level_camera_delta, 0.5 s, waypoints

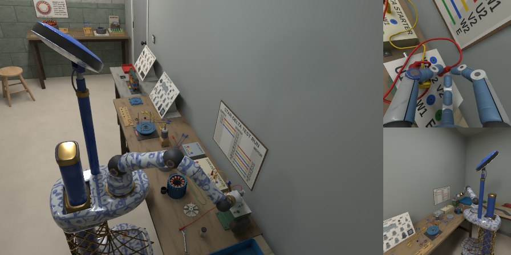R 401 1118 906, 53 54 65, 83 -20 -51, 17, tips 0 -18 146, 12 10 146, -13 9 146. Base. Camera 1302, 7 59 80, 99 -11 0

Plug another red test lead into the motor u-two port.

R503490500446496540504t500499500i505499501m498500501 B500500500
